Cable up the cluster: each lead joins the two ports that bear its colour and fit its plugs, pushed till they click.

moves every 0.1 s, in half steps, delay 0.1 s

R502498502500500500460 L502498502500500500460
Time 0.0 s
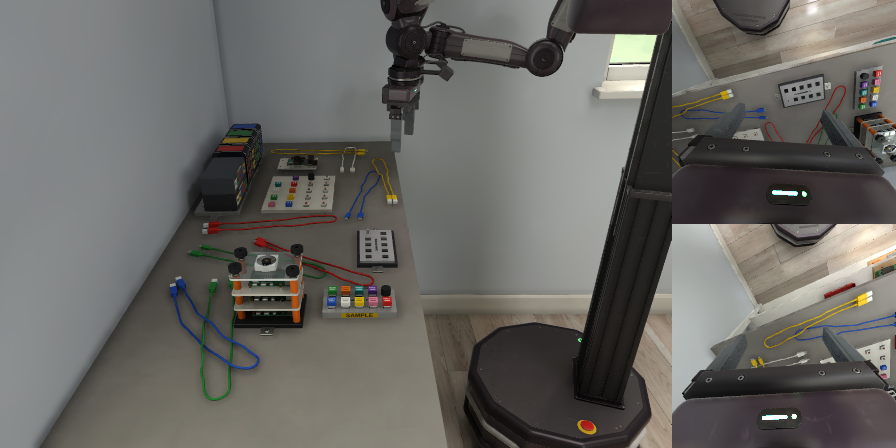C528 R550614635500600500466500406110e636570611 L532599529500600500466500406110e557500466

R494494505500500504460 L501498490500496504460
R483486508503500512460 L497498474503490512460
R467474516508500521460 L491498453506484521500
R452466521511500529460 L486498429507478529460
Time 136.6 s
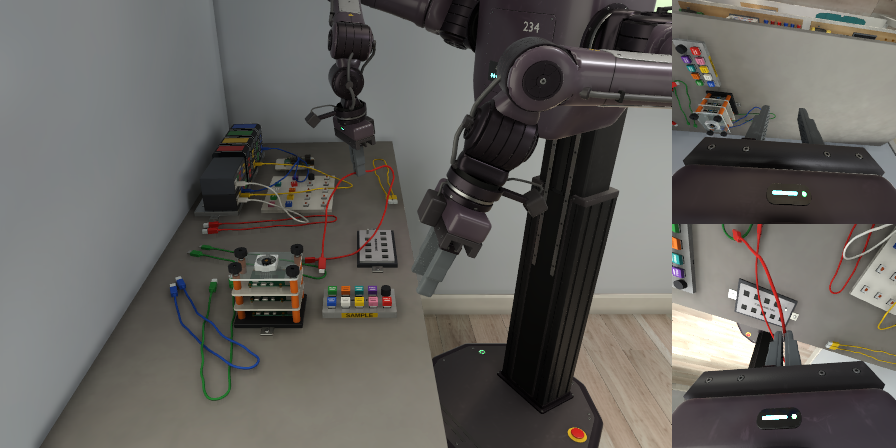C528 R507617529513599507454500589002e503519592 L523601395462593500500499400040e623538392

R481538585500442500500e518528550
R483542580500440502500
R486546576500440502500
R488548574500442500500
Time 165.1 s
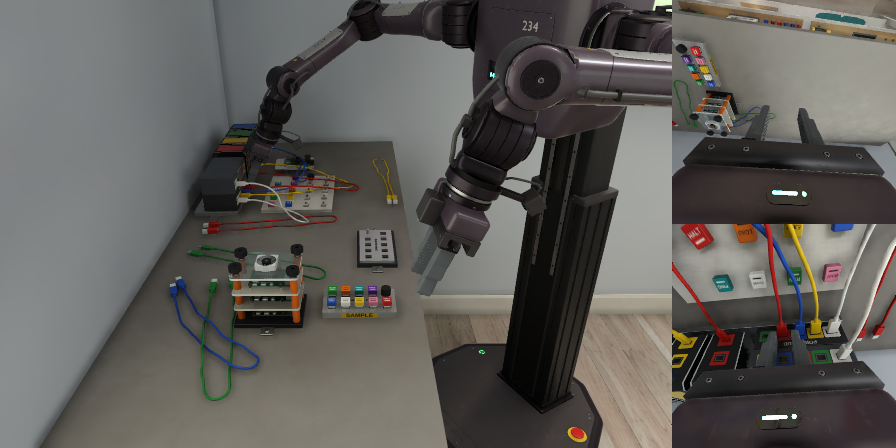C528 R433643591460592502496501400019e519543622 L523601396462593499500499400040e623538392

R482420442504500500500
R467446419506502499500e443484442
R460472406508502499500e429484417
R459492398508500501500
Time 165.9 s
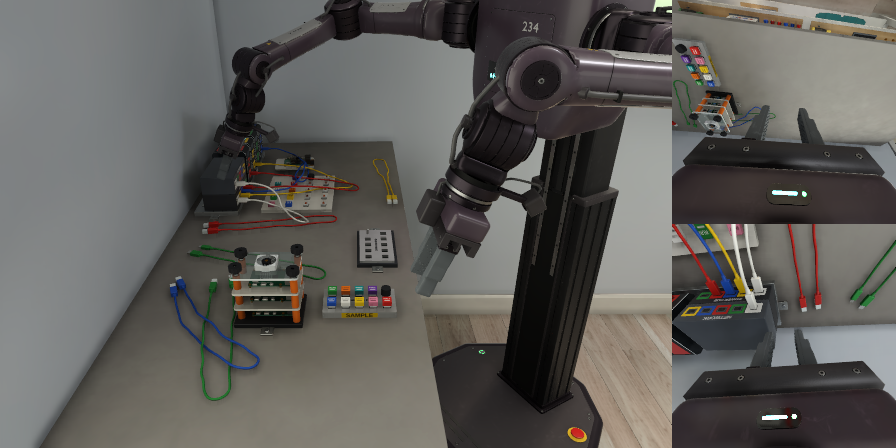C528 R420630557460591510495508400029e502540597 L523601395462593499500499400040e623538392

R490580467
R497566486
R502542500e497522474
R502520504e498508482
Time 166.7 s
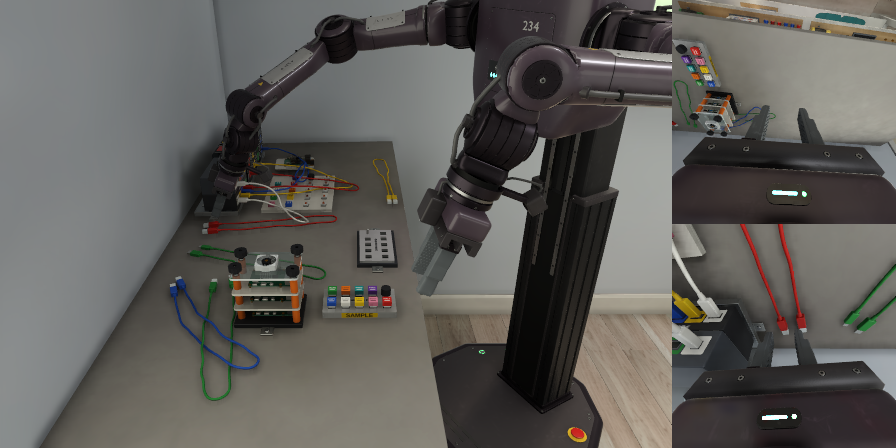C528 R417649549460591511495510401029e497550582 L523601395462593499500499400040e623538392

hold
R504498504
R505498506
hold
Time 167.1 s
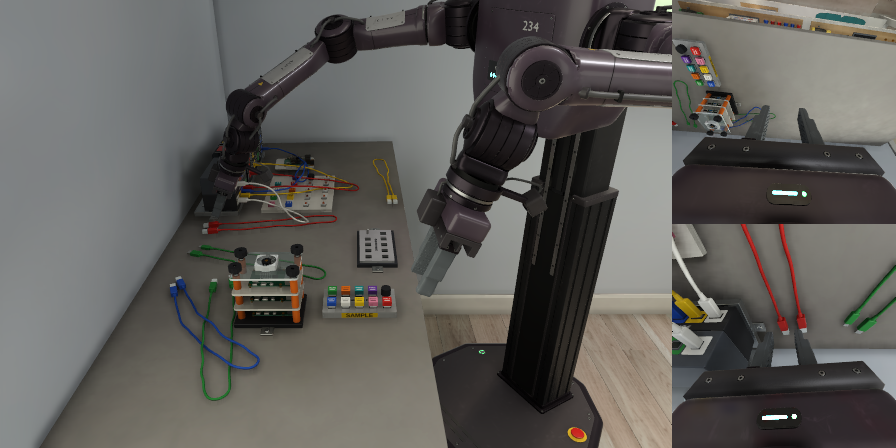C528 R417649549460591511495510401029e498550582 L523601395462593499500499400040e623538392

hold
R502500502500500500494
R498510504500496500500
R494520505500492500500
R490530505502490502500
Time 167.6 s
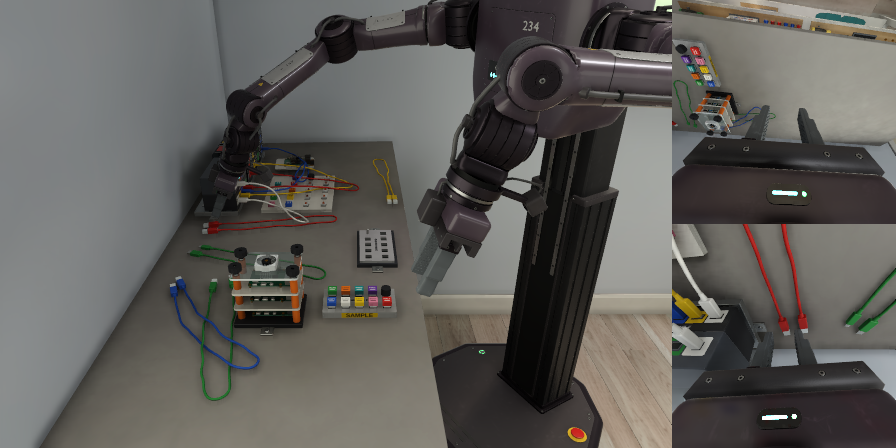C528 R417650550460591511496510401027e498550582 L523601395462593499500499400040e623538392

R489534507502490502500
R489530505500494500500
R492524503
R496514502
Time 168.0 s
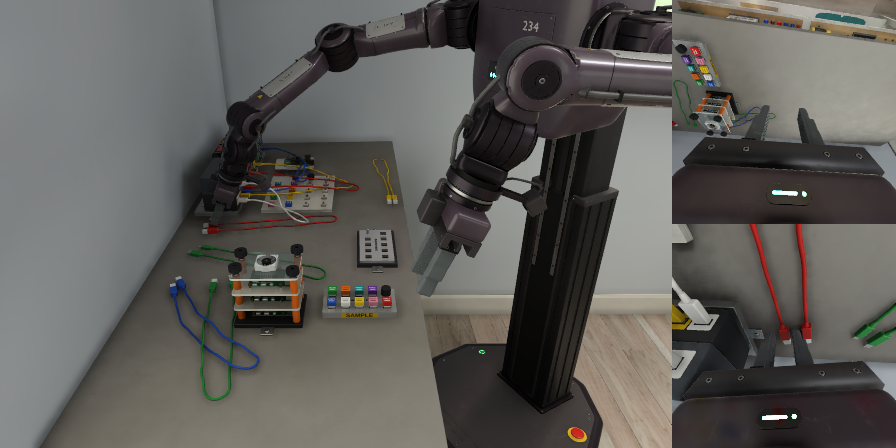C528 R414657551459591509502511401023e498555578 L523601395462593499500499400040e623538392

R500506502
R502502502
hold
hold
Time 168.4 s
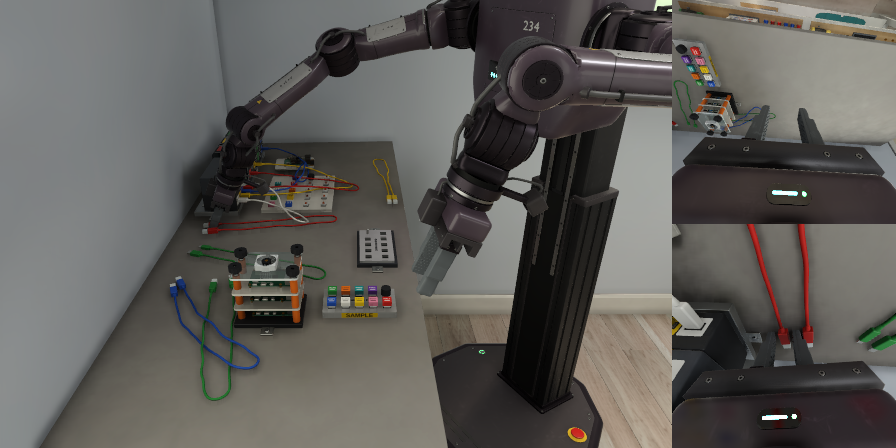C528 R413659551459591509503511401023e498557576 L523601395462593499500499400040e623538392

R504502502500500500477
hold
hold
hold
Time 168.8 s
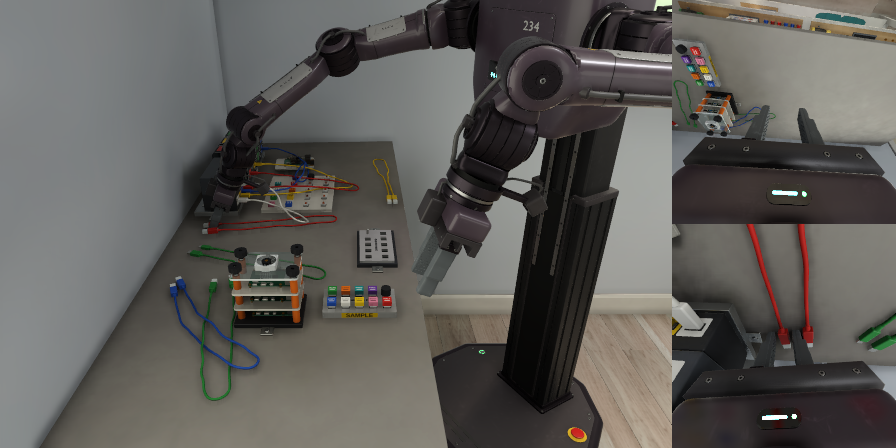C528 R413659551459591508503510401021e498557577 L523601395462593499500499400040e623538392

hold
hold
hold
hold
R504480504
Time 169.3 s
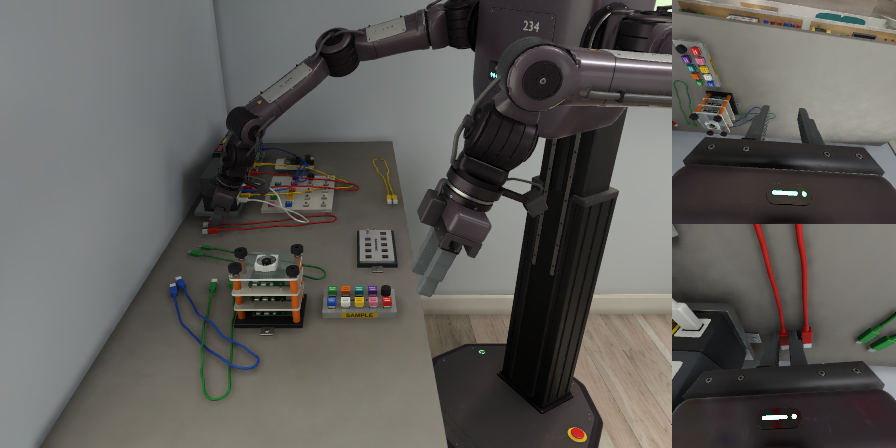C528 R413659551459591508503510401012e498557577 L523601395462593499500499400040e623538392

R510458503
R534438498498498498500
R564430497496496496500e510450571
R584428495496496496500e516448573
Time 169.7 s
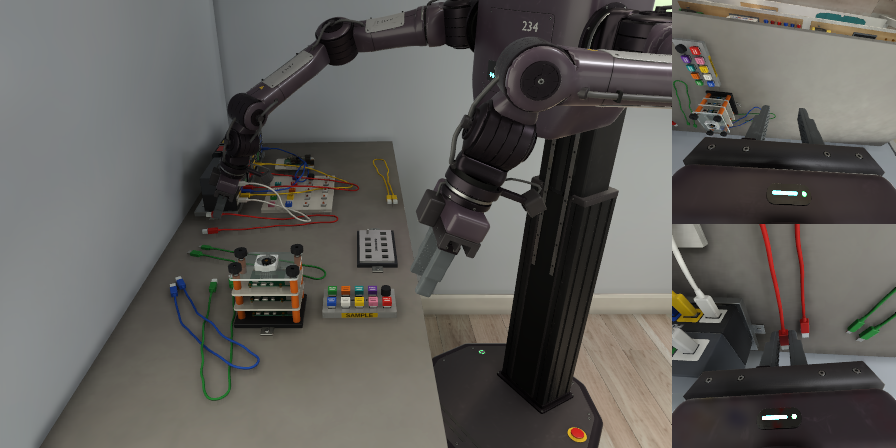C528 R420648550460591507504509401012e499548589 L523601395462593499500499400040e623538392

R592432492495496494500
R594436492495496494500
R594438492493496495500
R594438498493496495500
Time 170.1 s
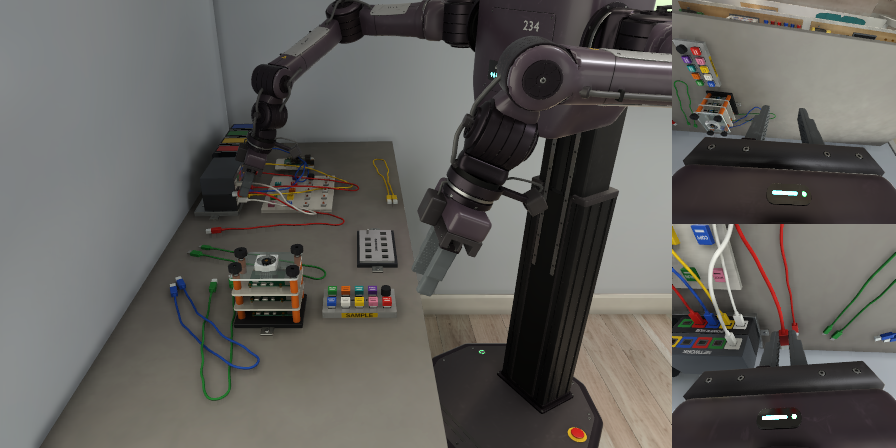C528 R438635549462592502507506400012e504542601 L523601395462593499500499400040e623538392

R595440508495498494500
R594446528496498496500
R586456551496498496500
R573472577
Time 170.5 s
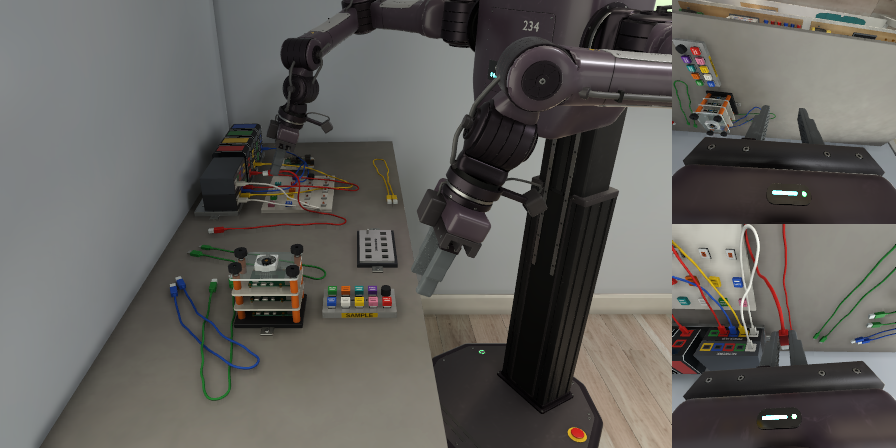C528 R458623552464593498510501400012e513539616 L523601395462593500500499400040e623538392

R558488594498502498500
R545500604
R536506607500502500500
R532508607500502502500e605520545
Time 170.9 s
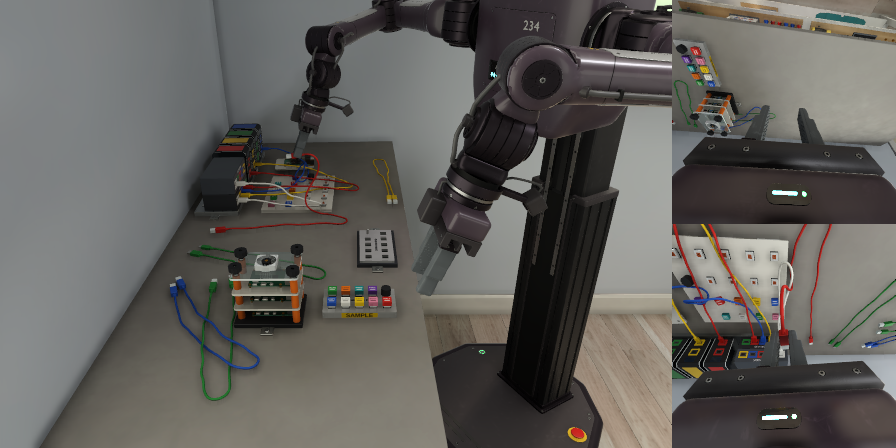C528 R470621576465594497508500400012e540542635 L523601396462593499500499400040e623538392

R530506607500504502500e605522537
R524508608500504502500e595516524
R512510609502504502500e576508514
R485512602500506502500e541506506
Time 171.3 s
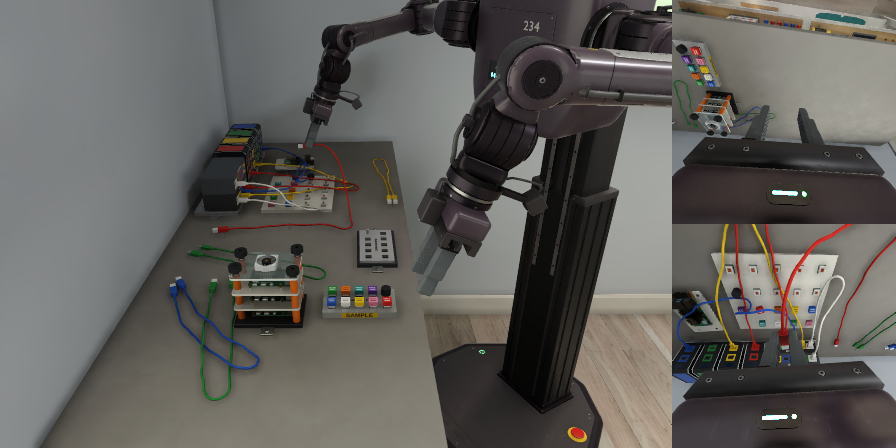C528 R475623600463593498506500400012e562545641 L523601395462593499500499400040e623538392

R456514591500506502500
R427516570500508504500
R407516548502508504500
R399518535502508504500
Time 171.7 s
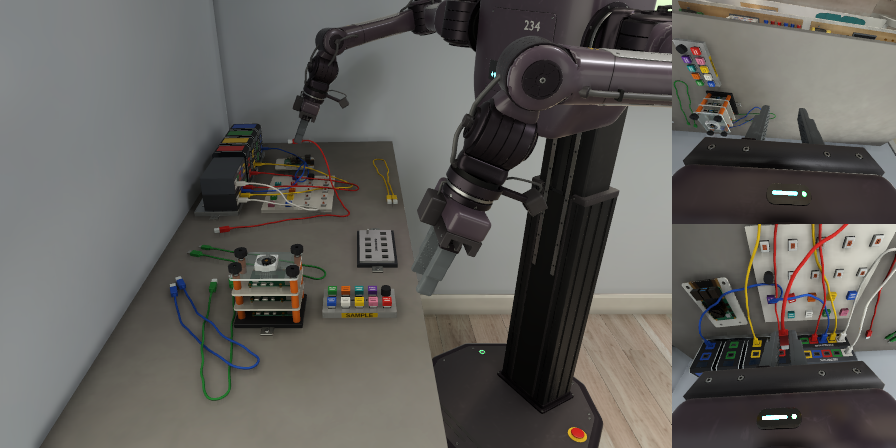C528 R463626615462592500501500400012e560545641 L523601395462593499500499400040e623538392

R402524525500508502500
R418544509
R437562497500502502500
R461558492
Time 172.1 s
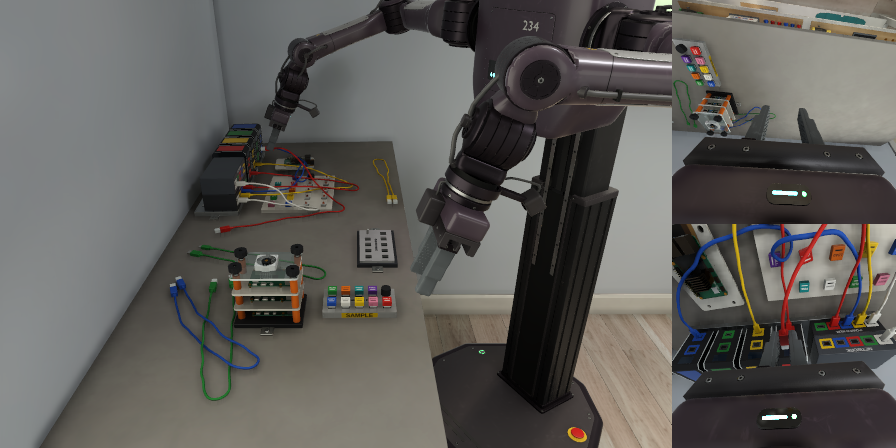C528 R442635620461592501497500400012e540543635 L523601396462593499500499400040e623538392

R479540490
R493518493500500502500
hold
R504498498
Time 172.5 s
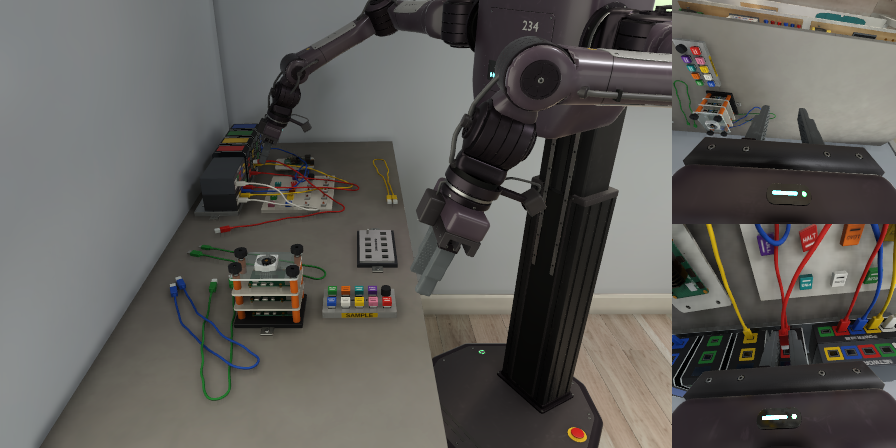C528 R438642619460592502497500400012e531542630 L523601396462593499500499400040e623538392

hold
R502498498
hold
R502498498
